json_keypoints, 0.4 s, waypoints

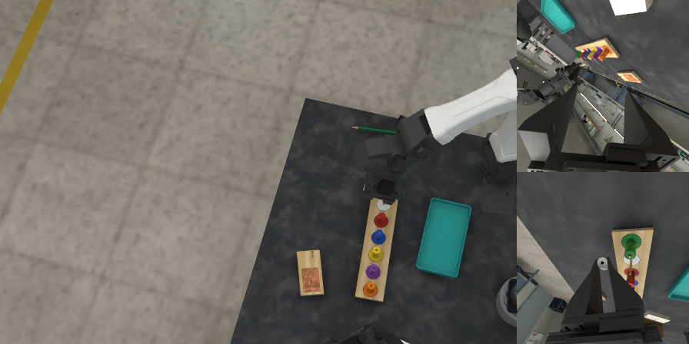R 343 -216 67, 30 17 -94, -95 4 -30, 15. L 302 141 120, 16 -85 -50, 79 42 -45, 75. Camera 342 571 1801, 13 -40 -91, -98 -17 -7
{"right": {"points": [306.1, -236.6, 179.5, 359.1, -217.1, 72.1, 326.0, -215.9, 61.7]}, "left": {"points": [282.3, 243.3, 180.0, 339.3, 161.1, 98.4, 264.5, 121.4, 141.5]}}

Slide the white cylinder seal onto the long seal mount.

{"right": {"points": [285.2, -191.2, 202.6, 337.8, -198.0, 94.3, 315.6, -205.9, 86.8]}, "left": {"points": [282.5, 243.3, 180.1, 339.3, 161.1, 98.4, 264.5, 121.5, 141.5]}}
